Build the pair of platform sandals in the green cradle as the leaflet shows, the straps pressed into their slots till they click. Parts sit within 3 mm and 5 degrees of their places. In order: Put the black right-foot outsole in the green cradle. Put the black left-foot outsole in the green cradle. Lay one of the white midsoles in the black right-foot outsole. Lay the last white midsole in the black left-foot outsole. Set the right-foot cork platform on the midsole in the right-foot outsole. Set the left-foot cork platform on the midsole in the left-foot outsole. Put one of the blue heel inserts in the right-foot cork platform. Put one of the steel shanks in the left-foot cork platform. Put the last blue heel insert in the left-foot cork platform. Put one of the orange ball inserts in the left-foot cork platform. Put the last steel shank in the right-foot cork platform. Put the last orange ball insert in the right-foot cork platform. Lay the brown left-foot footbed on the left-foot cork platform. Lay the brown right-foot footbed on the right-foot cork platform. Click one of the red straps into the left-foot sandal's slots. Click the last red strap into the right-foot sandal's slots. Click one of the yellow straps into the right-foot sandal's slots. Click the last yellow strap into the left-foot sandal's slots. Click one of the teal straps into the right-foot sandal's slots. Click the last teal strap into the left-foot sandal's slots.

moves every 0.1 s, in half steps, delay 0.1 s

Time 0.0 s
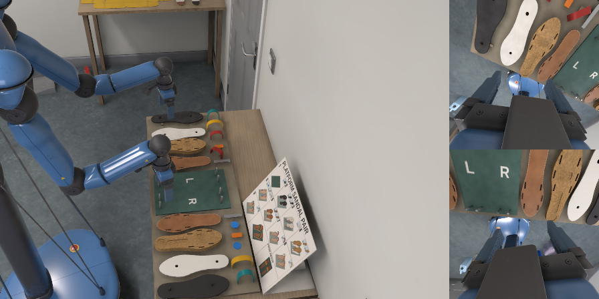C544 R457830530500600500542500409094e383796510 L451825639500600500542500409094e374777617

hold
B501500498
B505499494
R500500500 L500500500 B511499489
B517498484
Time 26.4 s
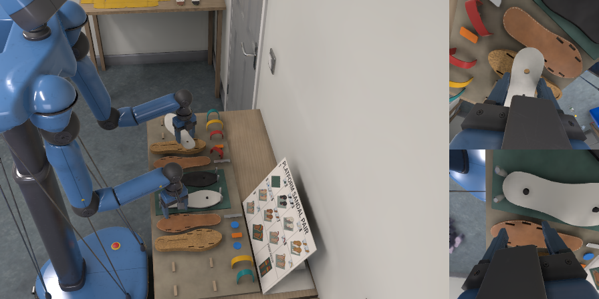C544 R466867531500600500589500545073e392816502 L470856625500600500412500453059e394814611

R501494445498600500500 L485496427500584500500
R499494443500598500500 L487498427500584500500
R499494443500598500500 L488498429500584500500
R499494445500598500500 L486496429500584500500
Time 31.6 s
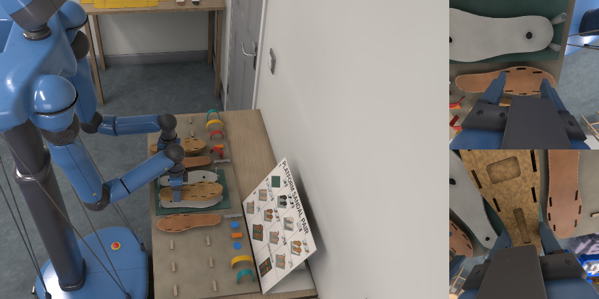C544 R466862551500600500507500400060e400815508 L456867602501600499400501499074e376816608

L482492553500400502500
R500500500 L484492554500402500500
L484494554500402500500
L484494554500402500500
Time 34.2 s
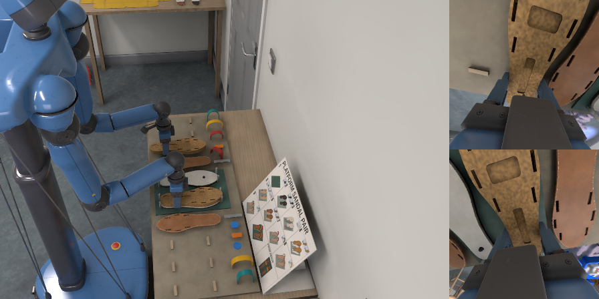C544 R466871551500600500507500400060e400815507 L447874629500600500520500402060e371816606

L500500500500500500490
L500500500500500500490
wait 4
R500500500500500500514 L500486498
L502472491
L510460469
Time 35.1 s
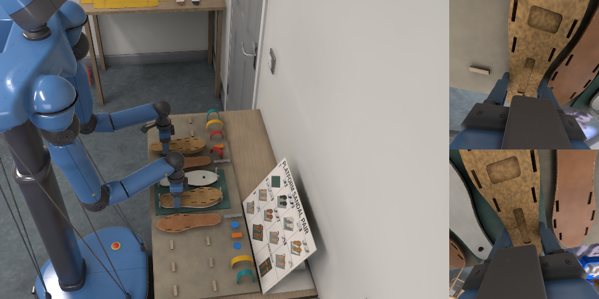C544 R466871551500600500507500400060e400815507 L447872629499600500520500402060e371816606

R500498500 L517458443
R500490500 L525466420
R500480498 L528476405
R500460498 L531482400
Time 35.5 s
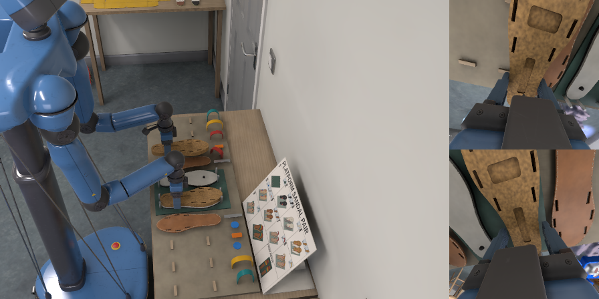C544 R466870551500600500507500400074e400815507 L451864615499600501520501402060e372816607

R504444497500502500478 L531484400
R521444492500512500500 L530486398
R539458482500524502500 L531488400
R567478470500540502500 L527490413
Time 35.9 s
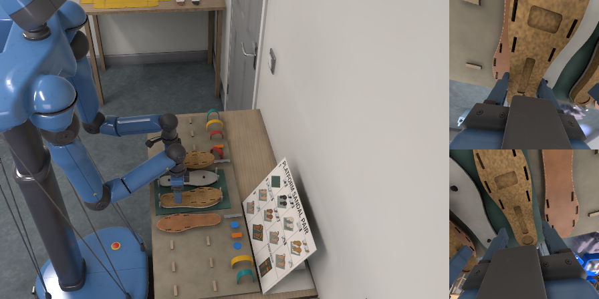C544 R469859550500600500501500400074e401815508 L458861593499600501520501402060e380816607

R592496459500554500500 L521496431
R605506452500562500500 L514504458
R608512450500564500500 L507510482
R609514452500564498500 L501508496
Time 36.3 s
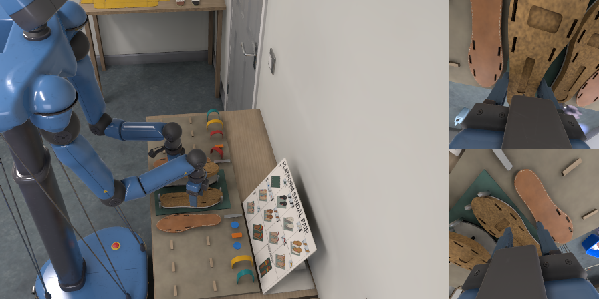C544 R490858540499600501460500408052e414812511 L462861580499600501520501402060e387815604

R607514452500564498500
R607514452500564498500
R605514452500562498500
R590512459500554498500
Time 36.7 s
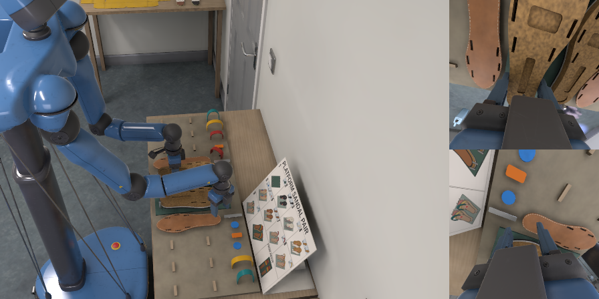C544 R513862530499600501422500437052e433804511 L462862580499600500520500402060e387815604

R569510468500542498500
R541512481500526498500
R517512493500512498500
R504508499
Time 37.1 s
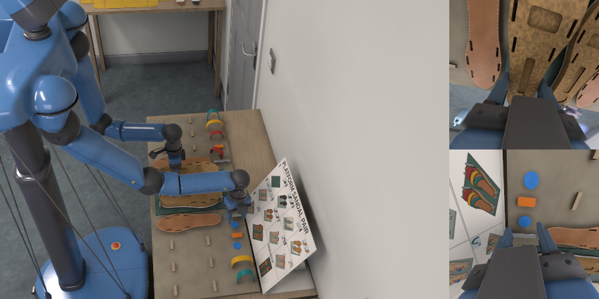C544 R526865524500600501408500461052e447795510 L462862580499600500520501402060e387815604

hold
hold
hold
hold
